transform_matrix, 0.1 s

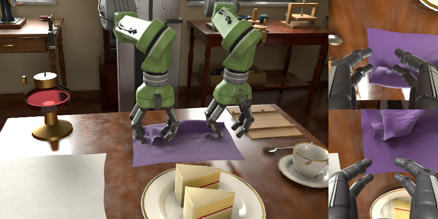R 562 -92 826, -6 1 -100, 3 100 0, 41, tips 18 -29 146, 18 28 146, -18 30 146, -18 -29 146. L 566 109 825, -7 0 -100, -2 -100 0, 42, tips 18 29 147, 18 -29 146, -18 -29 146, -18 29 147. Base. Camera 1274 -225 1247, -88 20 -43, 20 98 3
right matrix: -0.998 0.029 -0.064 0.562 0.029 1.000 0.005 -0.092 0.064 0.003 -0.998 0.826; gripper: 0.041; thumb: 0.018 -0.029 0.146; index: 0.018 0.028 0.146; middle: -0.018 0.030 0.146; ring: -0.018 -0.029 0.146
left matrix: 0.998 -0.025 -0.065 0.566 -0.025 -1.000 0.001 0.109 -0.065 0.000 -0.998 0.825; gripper: 0.042; thumb: 0.018 0.029 0.147; index: 0.018 -0.029 0.146; middle: -0.018 -0.029 0.146; ring: -0.018 0.029 0.147
base: 0.000 0.000 0.000

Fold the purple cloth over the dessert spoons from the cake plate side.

right matrix: -0.997 0.028 0.069 0.599 0.028 1.000 -0.002 -0.100 -0.069 0.000 -0.998 0.812; middle: -0.018 0.029 0.146
left matrix: 0.997 -0.025 0.074 0.604 -0.025 -1.000 -0.002 0.112 0.074 0.001 -0.997 0.812; middle: -0.018 -0.028 0.146; ring: -0.018 0.028 0.147
